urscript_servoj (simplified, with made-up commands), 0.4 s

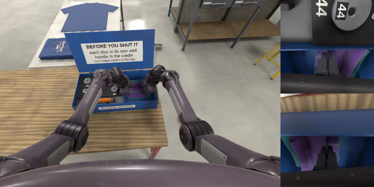R joints 32 -7 -5 52 -41 -71 -48, 606 -31 61, 13 29 -95, -98 -9 -16, 2. L joints 32 2 -14 56 -55 -63 -20, 598 65 61, 17 -26 -95, 98 8 16, 2. Torso joints 909. Base. Head 0 56. Camera 129 0 748, 55 0 -83, 0 -100 0
right: servoj([0.5646, -0.1154, -0.0881, 0.9118, -0.7242, -1.2306, -0.8347])
right: rq_move(250)
left: servoj([0.5603, 0.0428, -0.2425, 0.9861, -0.9598, -1.0965, -0.3543])
left: rq_move(250)
set_torso([0.909])
set_base([0.000, 0.000, 0.0000])
set_head([-0.0010, 0.9788])

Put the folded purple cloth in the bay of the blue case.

right: servoj([0.5629, -0.1168, -0.0871, 0.9162, -0.7258, -1.2343, -0.8325])
right: rq_move(255)
left: servoj([0.5545, 0.0429, -0.2379, 0.9974, -0.9688, -1.1028, -0.3471])
left: rq_move(255)
set_base([0.000, 0.000, 0.0001])
